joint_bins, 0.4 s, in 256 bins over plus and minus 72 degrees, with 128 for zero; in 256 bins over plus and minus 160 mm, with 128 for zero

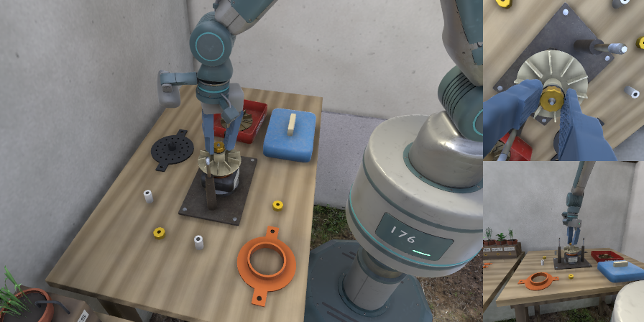R joints 63 27 109 3 40 69, 276 -468 139, 6 -4 -100, 71 -70 7, 26. Torso joints 163. Base. Camera 711 -124 620, -61 -38 -69, -52 85 0

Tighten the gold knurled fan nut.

127 128 127 119 130 224 0 128 128 128 128
